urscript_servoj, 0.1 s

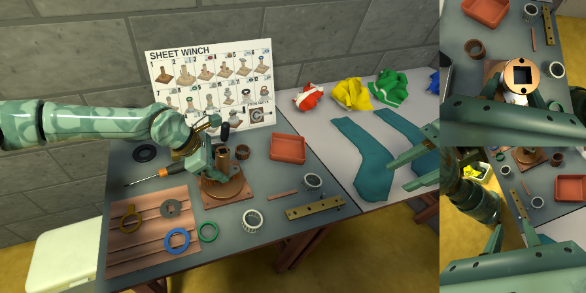R joints 105 73 -97 95 -83 96 -111, 466 -333 955, -10 57 -82, 99 17 -1, 41. L joints 95 34 -105 97 -92 44 -38, 528 35 849, 10 -60 -79, -99 -17 0, 52. Torso joints 260. Base. Head 6 46. Camera 180 8 1296, 69 7 -72, 10 -100 0
servoj([1.8253, 1.2669, -1.6907, 1.6495, -1.4546, 1.6818, -1.9413]) # right
rq_move(160) # right
servoj([1.6600, 0.5981, -1.8249, 1.6846, -1.6072, 0.7628, -0.6586]) # left
rq_move(135) # left
set_torso([0.260])
set_base([0.000, 0.000, 0.0000])
set_head([0.0996, 0.7969])

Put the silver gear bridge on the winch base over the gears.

servoj([1.6447, 0.5926, -1.8281, 1.6724, -1.6114, 0.7511, -0.6625]) # left
rq_move(155) # left
set_head([0.1021, 0.7975])
